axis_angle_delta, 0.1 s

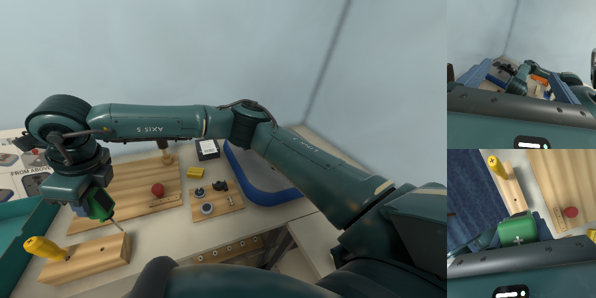R 390 182 267, 9 33 -94, 96 -27 0, 42. L 377 207 581, 25 -97 -7, -96 -25 15, 110. Base. Head -21 39. Camera 110 -31 568, 73 -27 -63, -35 -94 0

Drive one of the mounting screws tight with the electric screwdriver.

right position: 0.7 -5.2 0.6; rotation: -0.06 0.02 -1.00 8.6; gripper: 3.4
left position: 0.0 0.0 0.0
base: 0.0 0.0 0.0
